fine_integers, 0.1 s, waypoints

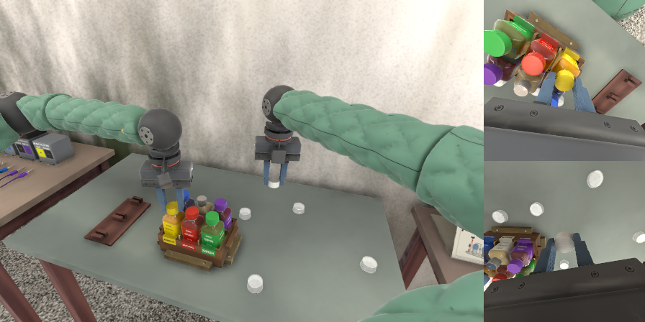R 698 -377 172, 0 0 -100, 26 -97 0, 30. L 553 -149 138, 0 0 -100, -31 95 0, 30. Camera 135 -451 556, 83 24 -50, 29 -96 2
69838,-37728,17185,31135,4099,-15,3037,55324,-14901,13842,4853,-31011,-7,3046

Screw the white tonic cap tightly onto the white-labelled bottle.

69828,-37705,17174,31133,4096,-14,2459,55337,-14902,13804,-2537,-31283,-22,2539
